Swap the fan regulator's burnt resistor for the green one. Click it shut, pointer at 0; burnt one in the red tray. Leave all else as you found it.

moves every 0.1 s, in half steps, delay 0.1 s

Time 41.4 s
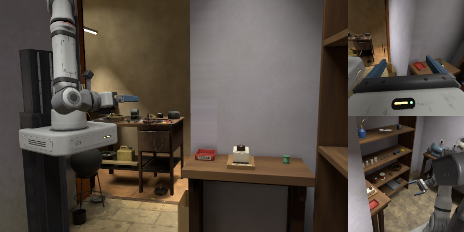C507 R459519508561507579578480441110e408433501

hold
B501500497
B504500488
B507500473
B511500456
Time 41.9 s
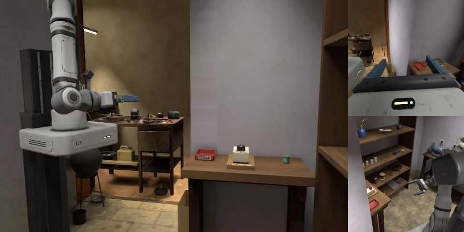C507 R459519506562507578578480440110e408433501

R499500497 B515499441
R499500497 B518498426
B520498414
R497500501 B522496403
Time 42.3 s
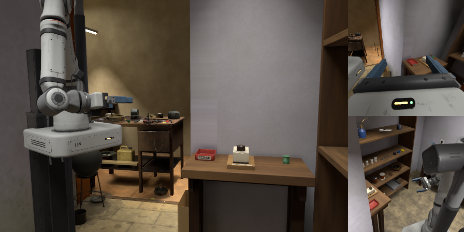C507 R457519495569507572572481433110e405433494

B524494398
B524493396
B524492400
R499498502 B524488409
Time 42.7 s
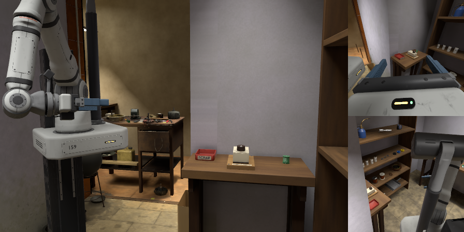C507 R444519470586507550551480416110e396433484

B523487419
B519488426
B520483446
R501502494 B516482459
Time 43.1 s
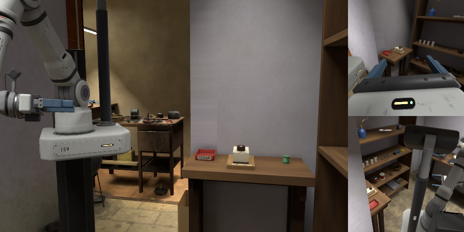C507 R429518452595507529530480407110e385433476

B509484471
R505496512 B506482487
hold
B503480503
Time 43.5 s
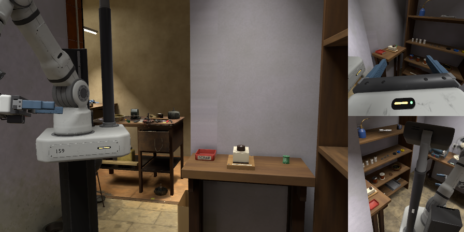C507 R423519444597507521522480405110e380433472

R502496505 B508480504
B514480509
R500502496 B521481516
B527482521
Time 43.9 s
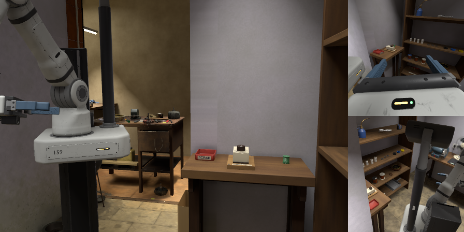C507 R422519439598507519520480404110e380433469

B532482524
B536483527
B541484530
B545485533
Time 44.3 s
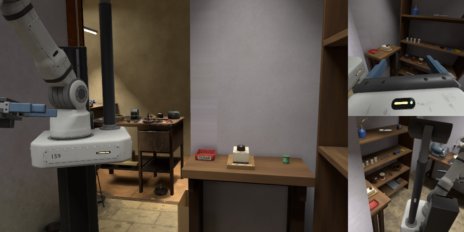C507 R426519426598507519521480404110e384433455

R501500498 B547486537
R502500501 B549488540
B551490542
B551491543
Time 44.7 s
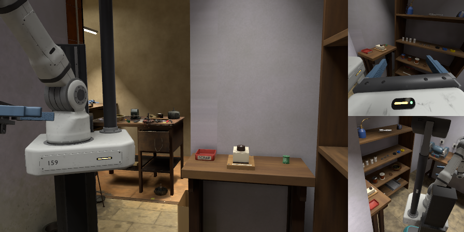C507 R434519405598507521522480404110e390433435

B550493543
B549494542
B546496542
B543497542
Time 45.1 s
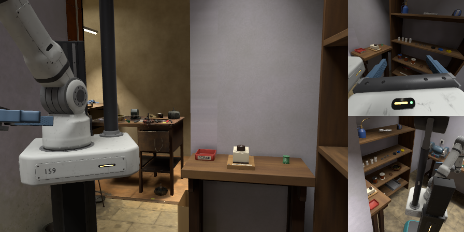C507 R443519385597507523524480405110e398433414

B539498540
B534499537
B529500535
B523501532
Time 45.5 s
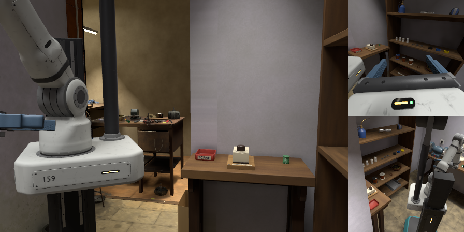C507 R450519372596507526527481406110e406433397

B517501527
B510502521
hold
hold
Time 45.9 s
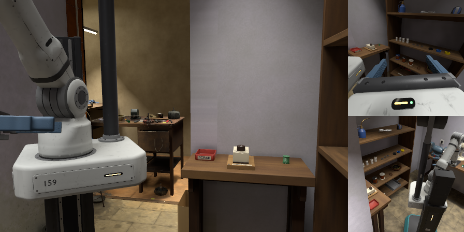C507 R457519365595507530531481407110e411433390

hold
hold
hold
R501500503 B500500500
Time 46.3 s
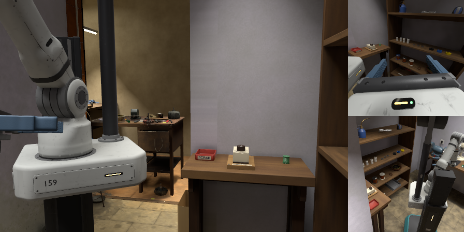C507 R457519366595507531532480407110e412433389

R506502510499496502500
R513506521497492505500
R528510541492486509500
R539516561489478515500
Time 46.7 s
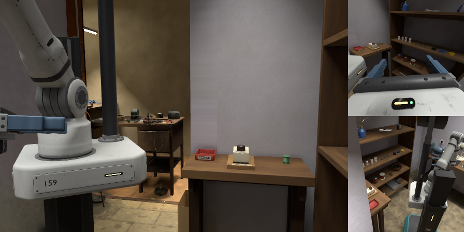C507 R460520369593510534536480409110e413432390

R552520582487472518500
R561524596486468520500
R566526604485466522500
R567526605485466522500
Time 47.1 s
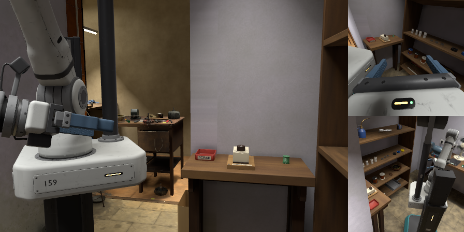C507 R472525387582526551557478421110e423427396

R568524603486470520500
R567524602487472518500
R567524602487472518500
R568524600490474517500
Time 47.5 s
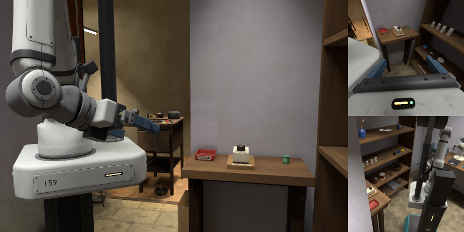C507 R487530409564542565576481438110e437422407

R570524599491478516500
R568524598490480513500
R568522598490480513500
R571520598493482512500
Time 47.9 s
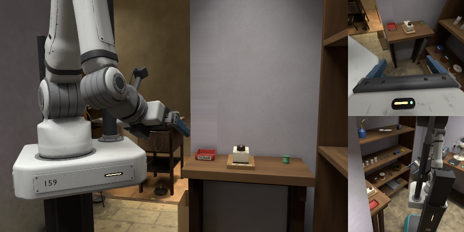C507 R500535428548552570586485451110e449420417

R574520597494484510500
R572522596494486510500
R572522596495486509500
R575520595496488507500
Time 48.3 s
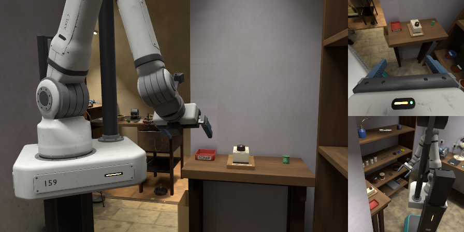C507 R515539449534560573593491464110e461421427

R577520596496490507500
R577520596496492507500
R578518597497492505500
R578518597498494503500
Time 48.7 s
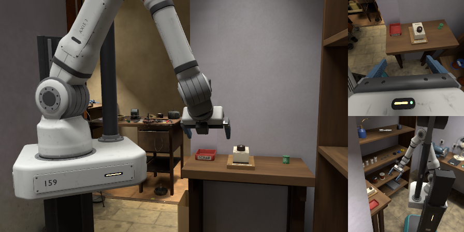C507 R531544470524564573596496472110e474425437

R578520597498494503500
R579518595501496503500
R579518595501498503500
R577518592501498503500
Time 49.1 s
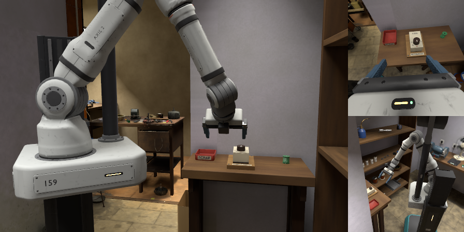C507 R550548493517565574597499478110e486432449

R567514581
R556512564
R538508542
R524504527
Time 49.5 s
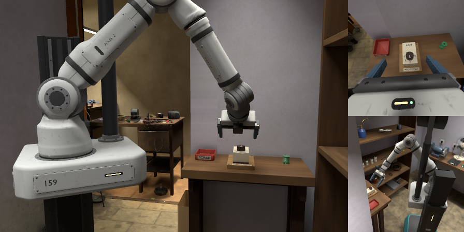C507 R562551508516566574598500479110e495440458

R512500511
R505500503
hold
hold
R502512508500500500460
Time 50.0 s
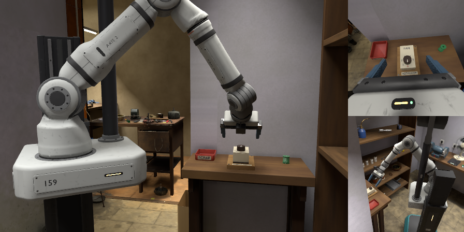C507 R565552511516565574598500479110e497442460

R506526517503500499460
R510542526503502499460
R511548529501502498460
R507540525501500498460
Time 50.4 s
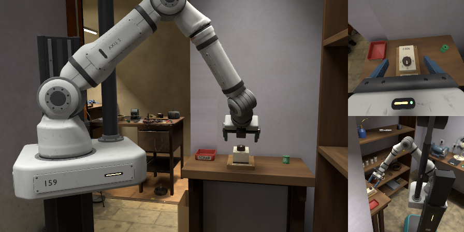C507 R566556514516565575598500479098e500446462

R503526515500500500460
R501514507500502500460
R501508503500500500460
R500504500500500500460
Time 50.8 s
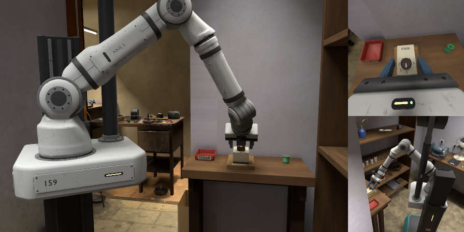C507 R567564519517564575597500478057e504451465

R500502500500500500460
R500500500500500500461
hold
R500498500
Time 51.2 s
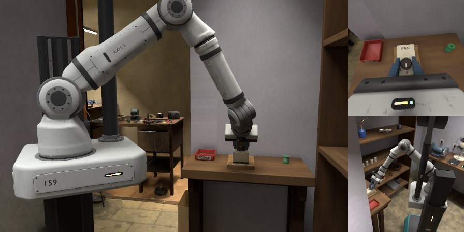C507 R567564519517564575598500478030e504451465

R500488500
R500476500
R495466502
R489468503
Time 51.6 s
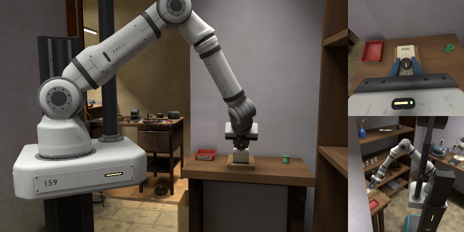C507 R567563519517565575598500478030e503450465

R470486508
R447506512
R421526518
R405540522
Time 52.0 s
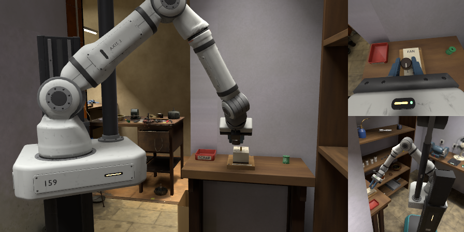C507 R561559520517564575597500478030e499445465

R412554522
R431562516
R458562509
R482554504
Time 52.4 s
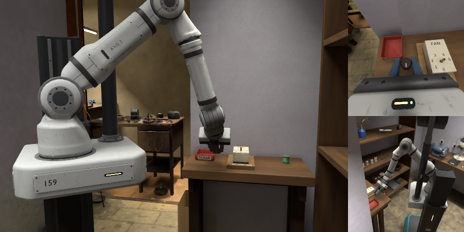C507 R543570525518564575597499478030e498447471

R495542502
R499528502500500500514
R499514502
R500506500
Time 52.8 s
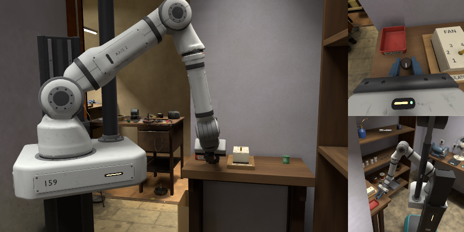C507 R541579525517564575597500478030e503453473

hold
hold
hold
hold
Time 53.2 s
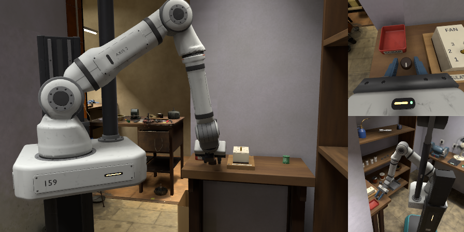C507 R541580525517564575597500478044e504454474

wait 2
R498488495
R498472487500500500532
R499448477
R506430469
